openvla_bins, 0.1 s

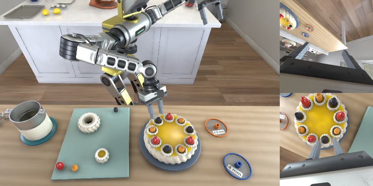R 74 90 724, 20 88 43, -82 39 -42, 38. L 376 -378 836, 34 92 19, 83 -38 41, 110. Camera 692, 1 -72 -70

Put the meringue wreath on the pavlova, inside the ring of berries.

116 127 127 129 133 131 89 128 128 128 128 128 128 255
